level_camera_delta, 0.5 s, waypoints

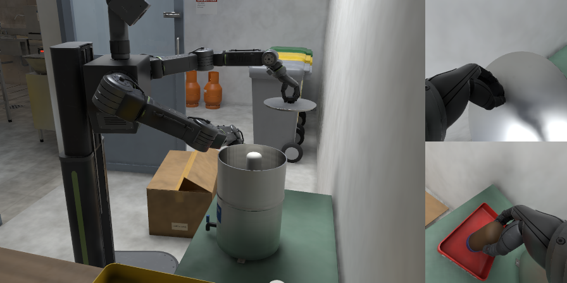R 172 671 1373, 0 100 -1, 98 0 -20, 50, tips 13 7 105, 18 70 106, 3 70 105, -11 62 102, -23 64 92. L 339 385 1535, 0 100 -1, -97 0 25, 18, tips 13 -23 104, 17 -55 105, 3 -53 105, -10 -48 102, -23 -50 92. Base. Camera 772, 0 35 94, 100 -1 0

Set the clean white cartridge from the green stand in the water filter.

R523425460500526500514t500493500i500507500m500509500r500515500l500515498 L500498500500500500485t501486496i500512497m500503499r500500500l500499500 B500500500
